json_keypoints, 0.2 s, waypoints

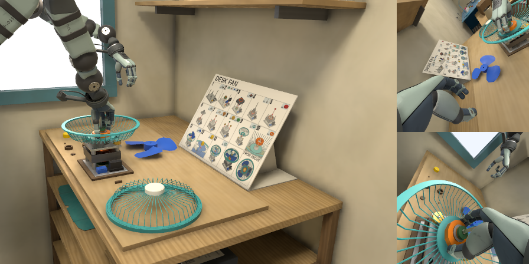R 439 -78 120, -1 0 -100, 65 76 -1, 45, tips 11 11 104, 20 67 105, 6 69 105, -8 34 51. L 621 203 213, 0 0 -100, -49 87 0, 29, tips 12 -18 105, 20 -60 105, 5 -60 106, -8 -34 56. Base. Camera 118 -1154 469, 50 81 -30, 86 -52 4
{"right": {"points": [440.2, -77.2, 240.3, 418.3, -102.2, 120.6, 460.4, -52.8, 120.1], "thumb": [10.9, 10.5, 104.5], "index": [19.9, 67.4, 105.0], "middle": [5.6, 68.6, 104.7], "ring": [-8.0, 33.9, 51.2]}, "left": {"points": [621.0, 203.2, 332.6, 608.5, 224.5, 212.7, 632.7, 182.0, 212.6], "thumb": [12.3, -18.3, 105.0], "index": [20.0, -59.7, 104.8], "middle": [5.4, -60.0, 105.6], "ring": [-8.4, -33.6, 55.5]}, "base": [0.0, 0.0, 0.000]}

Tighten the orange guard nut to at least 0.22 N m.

{"right": {"points": [440.1, -77.0, 238.4, 416.2, -87.7, 118.5, 462.6, -67.0, 118.2], "thumb": [14.3, 28.3, 101.5], "index": [18.8, 56.7, 104.1], "middle": [5.2, 59.6, 103.7], "ring": [-8.0, 33.8, 49.7]}, "left": {"points": [621.6, 203.8, 332.1, 609.1, 225.0, 212.1, 633.2, 182.6, 212.0], "thumb": [12.4, -18.6, 104.9], "index": [20.0, -59.8, 104.8], "middle": [5.5, -59.1, 104.8], "ring": [-8.4, -33.9, 54.9]}, "base": [0.0, -0.6, 0.000]}
